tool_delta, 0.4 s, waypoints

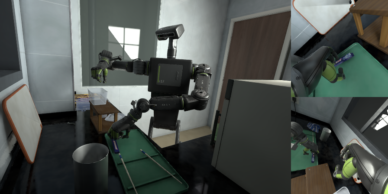R -242 132 831, 9 96 -25, -18 -24 -96, 19, tips 17 23 107, 17 71 108, 6 44 74, -10 41 66, -22 39 60. L -111 392 676, -6 100 6, 93 3 35, 16, tips 17 -25 106, 17 -69 107, 6 -44 74, -10 -41 66, -21 -39 59. Base. Camera 1214, 2 23 97, 100 -7 0

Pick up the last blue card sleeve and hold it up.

R499500500500500500501t500500500i500500500m500500500r500500500l500500500 L499500503500500500500t501500500i500501500m501500500r499501500l500500500 B500500500
